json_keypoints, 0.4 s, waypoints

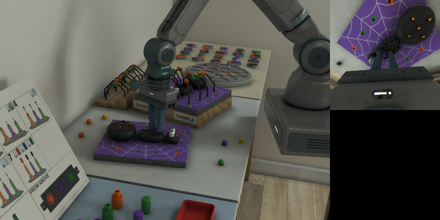R 529 164 864, 0 0 -100, 76 -65 0, 20. Base. Camera 465 1450 1419, 3 -93 -36, -100 -5 5
{"arm": {"points": [528.6, 163.9, 983.7, 513.5, 177.1, 863.7, 543.8, 151.0, 863.6]}, "base": [0.0, 0.0, 0.000]}

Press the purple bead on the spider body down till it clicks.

{"arm": {"points": [529.4, 164.7, 997.0, 522.0, 171.5, 877.0, 537.1, 158.4, 877.0]}}
